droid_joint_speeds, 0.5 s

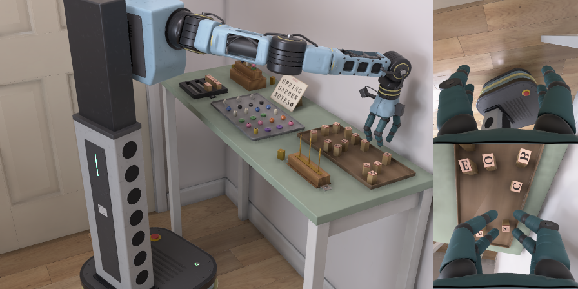R joints 67 86 -78 55 98 -81 -25, 357 -677 898, 1 6 -100, 99 -12 0, 24, tips 19 -20 131, 19 20 131, -19 19 131, -19 -20 131. L joints 15 48 -102 63 -155 15 44, 145 377 465, 0 0 -100, 87 -49 0, 112, tips 19 66 131, 19 -66 131, -19 -66 131, -19 66 131. Torso joints 694. Base. Camera -977 -1303 1626, 64 61 -47, 69 -73 -1

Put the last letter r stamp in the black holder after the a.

[0.19, -0.04, -0.30, -0.08, 0.08, 0.08, -0.05, 0.78, 0.000, 0.000, 0.000, 0.000, 0.000, 0.000, 0.000, 0.000, 0.000, 0.000, 0.000, 0.000, 0.00, -0.02, 0.00, -0.02, 0.01, -0.01, 0.00, 0.00, 0.000, 0.000, 0.000, 0.000, 0.000, 0.000, 0.000, 0.000, 0.000, 0.000, 0.000, 0.000, 0.003, 0.000, 0.000, 0.000]
